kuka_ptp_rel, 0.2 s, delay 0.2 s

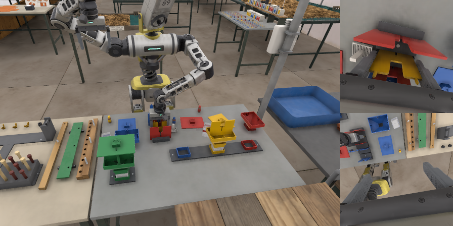R joints 167 56 -125 101 -46 115 -138, 301 -300 1317, 0 0 -100, 0 -100 0, 110. L joints 82 7 -108 85 84 -70 76, 409 -27 864, 0 0 -100, -7 -100 0, 81. Torso joints 463. Base. Camera 1273 -194 1651, -76 20 -61, 23 97 3

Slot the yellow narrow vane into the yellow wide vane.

R: PTP_REL {A1 0.01, A2 -0.14, A3 0.05, A4 -0.22, A5 0.07, A6 0.11, A7 -0.06}
L: PTP_REL {A1 4.91, A2 1.40, A3 2.15, A4 2.45, A5 4.33, A6 -3.13, A7 -0.98}
L: GRIP(71.4)
SET_torso({t1 -1.0})
